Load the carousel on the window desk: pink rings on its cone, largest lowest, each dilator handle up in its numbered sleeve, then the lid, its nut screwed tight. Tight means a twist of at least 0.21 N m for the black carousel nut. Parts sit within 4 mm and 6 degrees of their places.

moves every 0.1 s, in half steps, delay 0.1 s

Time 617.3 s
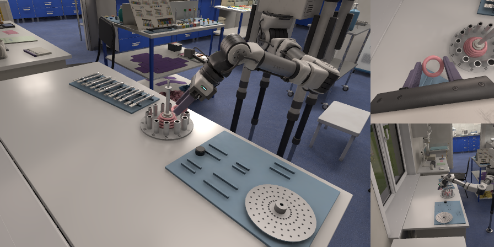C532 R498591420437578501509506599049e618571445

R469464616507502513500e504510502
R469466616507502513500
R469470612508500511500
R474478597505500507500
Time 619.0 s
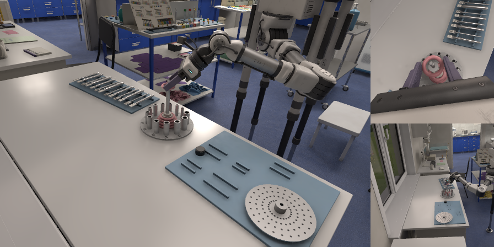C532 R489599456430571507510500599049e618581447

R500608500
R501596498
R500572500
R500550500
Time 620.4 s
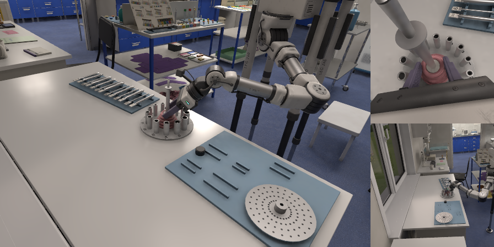C532 R489621456429570507510500600062e621593451

hold
hold
hold
hold
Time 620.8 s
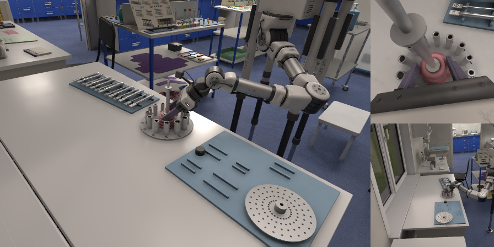C532 R489622456430571507510500600063e620593451

R500494500
R500482500e501488503
R500466500e501470503
R500452500e502456501
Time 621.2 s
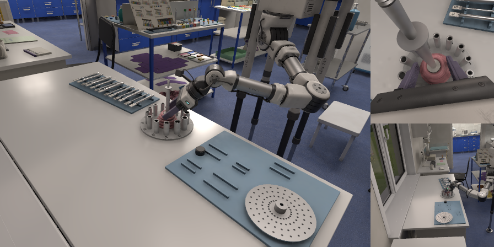C532 R489619456430571507510500600063e620590451

R500446500e501450498
R500448500e501450498
R500452500e501452498
R500456500e500458500
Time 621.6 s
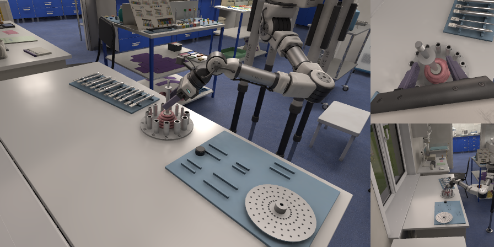C532 R489608456430571507510500600063e620580451

R500458500e500460500
R500462500e502462501
R500474500e503466504
R500488500
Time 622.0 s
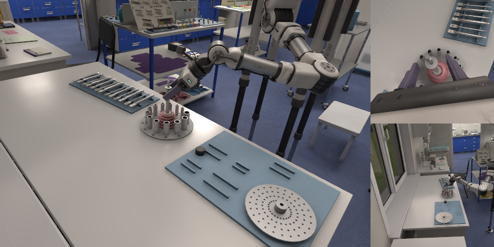C532 R489600456430571507510500600063e620572451

hold
hold
hold
hold
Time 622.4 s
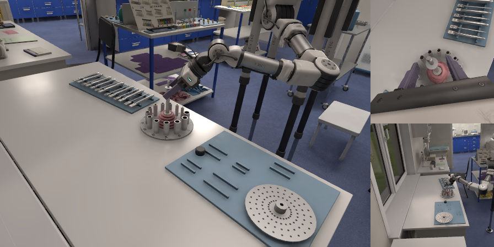C532 R489600456430571507510500600063e620571451

R509490500
R521480499
R533468501500504500500
R542466510500512500500
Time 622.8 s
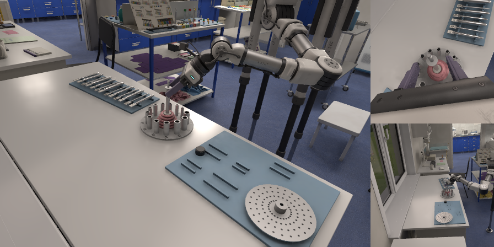C532 R493596456430571508511500599063e624569451

R545482527500530496500
R540502549499550493500
R542516572498566490500
R548524588496574489500
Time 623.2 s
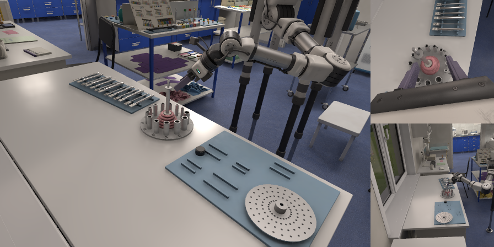C532 R503595465439574528541500591063e628567452

R543528597496576491500
R530530597495576493500
R509532589493578492500
R489530580491578491500e397498478
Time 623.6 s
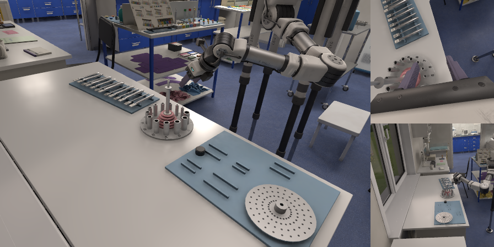C532 R509601484465579551583501556063e619567449

R466530568492576494500e371494481
R446530558491574496500e353488490
R430528546490574497500
R423524533489574499500
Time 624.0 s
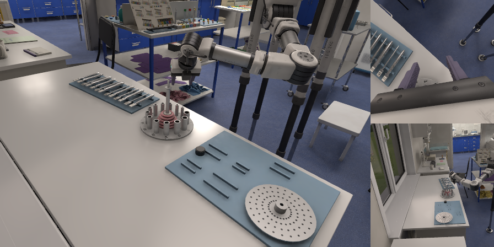C532 R499607497498583556600500504063e590564448

R429520521490570502500
R443514512492560503500
R463508506495540502500
R481504502496522503500
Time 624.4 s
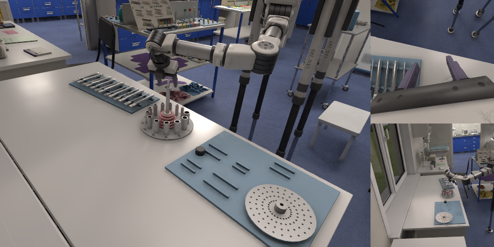C532 R488611500520586547593499462063e565560453

hold
hold
R500500500500500500500
hold
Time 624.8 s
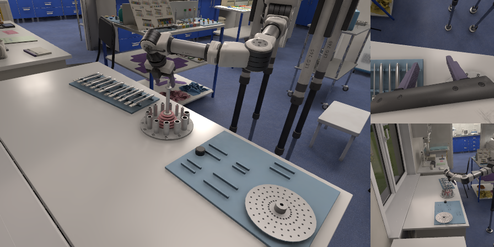C532 R487611500521586546591500459063e563559454

hold
B502497500
B506492500
B511485500
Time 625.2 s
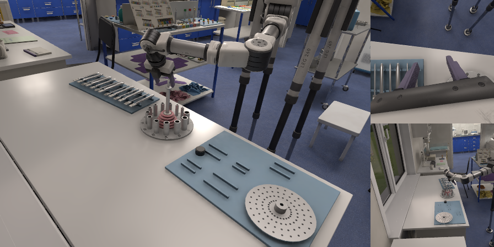C532 R485611500520587546591500459063e562559454

B516479500
B520474500
B524470500
B527466500
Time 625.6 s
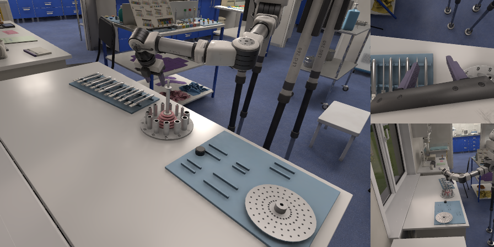C532 R472611501520586546591500459063e549559456

B529462500
B531460500
B532458500
B533457500
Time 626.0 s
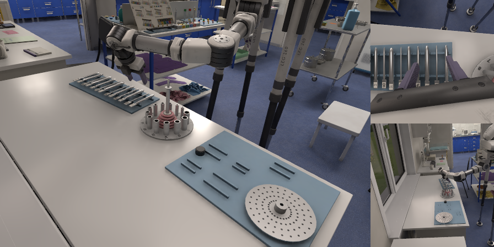C532 R451611504521586546591500459063e528559458

R500500500 B534457500
B533457500
B532459500
B530462500
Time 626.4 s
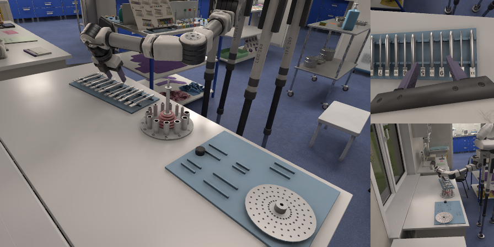C532 R428611506521586546591500459063e505559460

B527465500
B524469500
B520473500
B516479500
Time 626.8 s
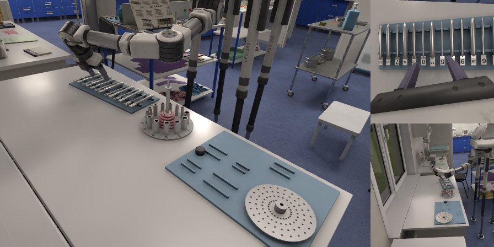C532 R411611508521586546591500459063e488559462

B512484500
B508490500
hold
hold
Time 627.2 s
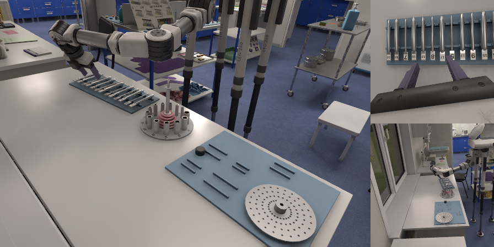C532 R405611508521586546591500459063e482559462

hold
hold
hold
hold
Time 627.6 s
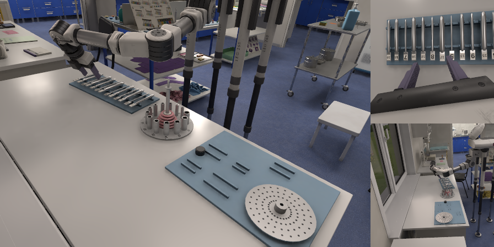C532 R406611508521586546591500459063e482559462

hold
R504502504503502499464
R513506513506504496500
R534512530515510492500
R553520546524514487500
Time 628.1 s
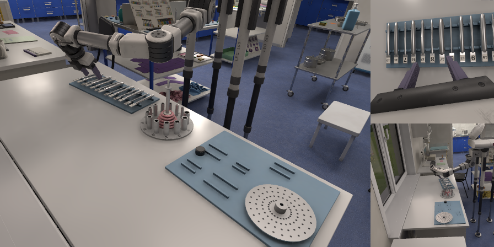C532 R409612511525583549590500456055e483562463

R565526557530518484500
R569528559531520482500
R556528550526516484500
R537528534517510488500
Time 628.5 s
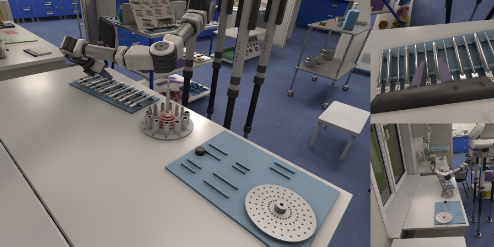C532 R423618523541568561583500445027e486572465

R517524515510506494500
R507518504
R502510501
hold
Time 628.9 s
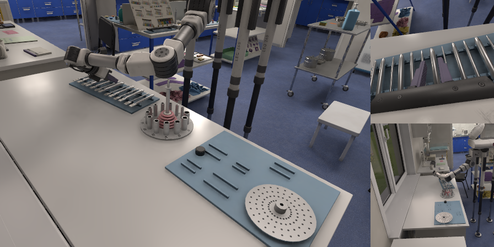C532 R425621525544564563582500443027e487575466

hold
hold
R497502496499500502500
R498506495
R497514496
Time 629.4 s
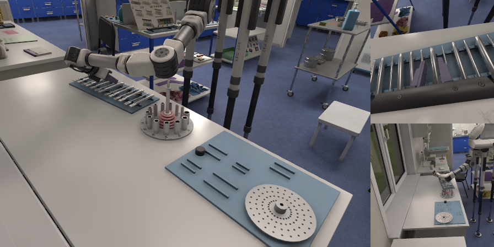C532 R425622524544565563582501442027e487575466

R498524499
R500528500
R500526500
R500518500
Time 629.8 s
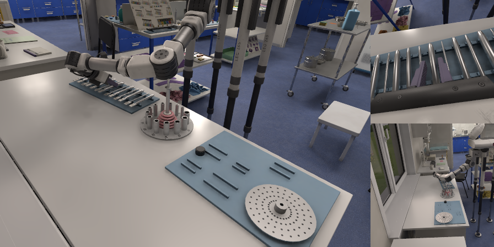C532 R425627524544565563582501442027e486577467

R500510500
R500504500
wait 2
R500500500498500499473
hold
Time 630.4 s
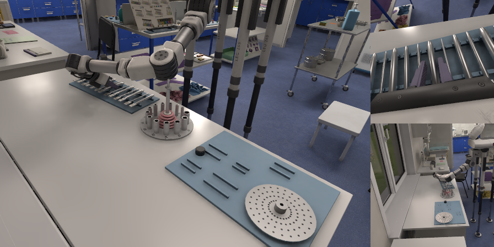C532 R425629524544565562582500443027e486578467

hold
hold
hold
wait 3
R500488500
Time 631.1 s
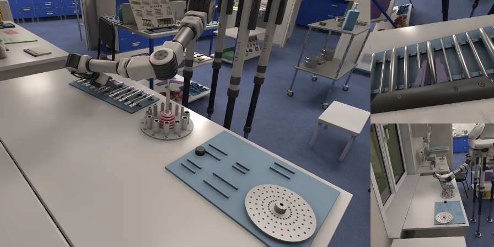C532 R425629524544565562582500442016e486578467

R500476500
R502456496499496502500
R508444493496488503500
R521440479490472506500
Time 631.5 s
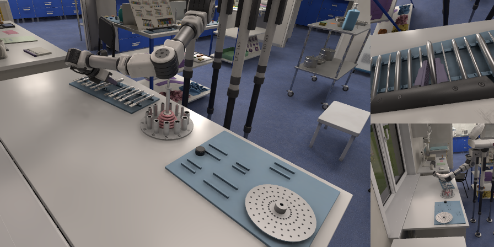C532 R425621524541566563584500446016e489575465

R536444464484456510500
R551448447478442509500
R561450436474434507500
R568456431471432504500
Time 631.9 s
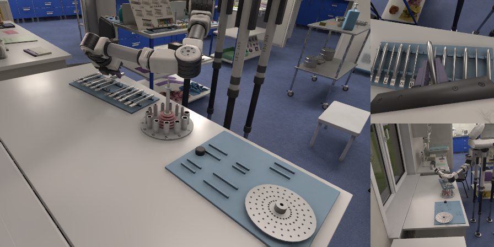C532 R435610514511578562598500482016e516569457

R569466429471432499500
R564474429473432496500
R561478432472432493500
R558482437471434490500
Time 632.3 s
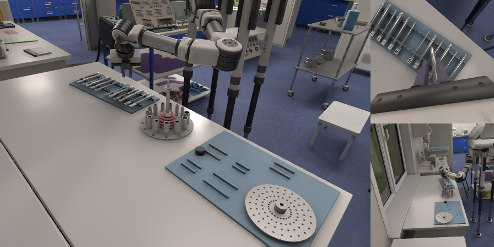C532 R448603499486589543595500532006e545559457

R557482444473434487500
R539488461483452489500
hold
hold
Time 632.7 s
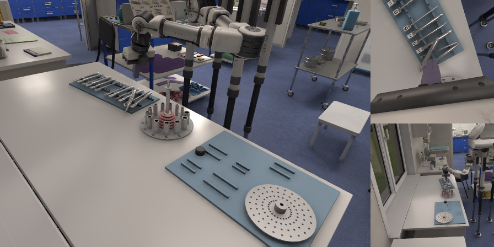C532 R456601491480595525579500561000e557551460

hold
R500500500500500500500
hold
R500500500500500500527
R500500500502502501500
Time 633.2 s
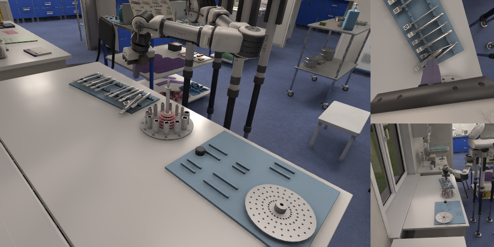C532 R456601491480595525579500561000e556551460

R498502499504508504500
R496508496512520508500
R490514493519534512500
R485524486529546514500
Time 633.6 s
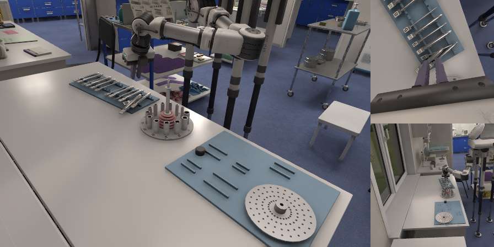C532 R455602490480592533585500553027e557556461

R481532479534554512500
R479538474538558510500
R478542469538558508500
R478542467540558504500
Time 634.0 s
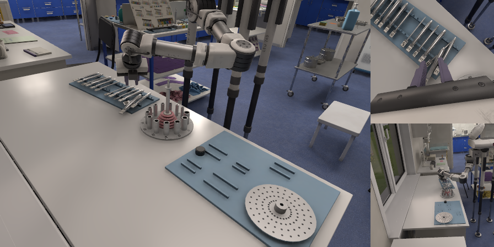C532 R451609485491579561599499516027e544566459

R482540469540558500500
R487534473538556496500e375486478
R490526475535554493500e369460480
R495520479526544493500e387458489
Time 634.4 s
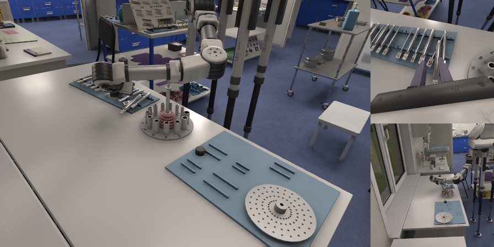C532 R448617479521558579597500475027e518566455

R496522489519530494500e418472499
R499520493508516497500e453484501
R499518497e473494500
R500512500e489498499
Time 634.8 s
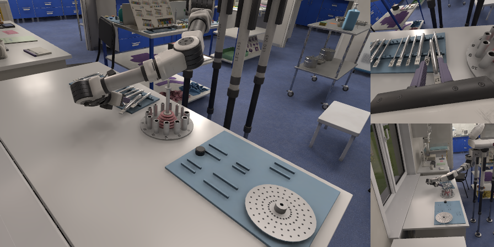C532 R447621477538548579590500457027e506562456

R500506500e498498499
R503502499500500500500e498500499
R502500501
hold
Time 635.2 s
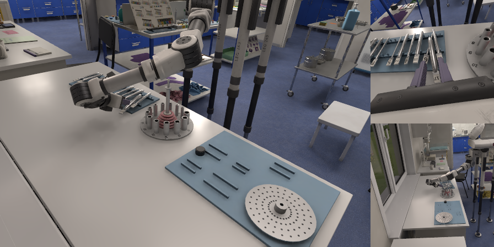C532 R448622477538548579590500457027e506562456

R500502500496500500500
R501504498492500503500e501482494
R501510498492500503500
R501518498e495486497
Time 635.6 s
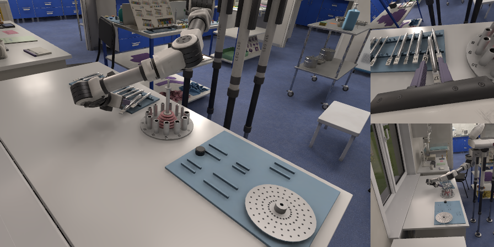C532 R448623476537551577590500457027e506559455

R500530500497500501500e488500501
R498534499
R500528500
R500518500
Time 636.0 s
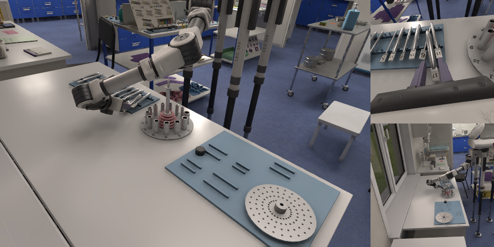C532 R448629476537552577590499457027e504561456

R500508500
hold
hold
R500500500500500500473
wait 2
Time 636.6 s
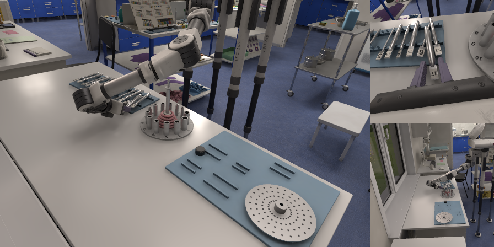C532 R448631476537552577590499457027e504561456

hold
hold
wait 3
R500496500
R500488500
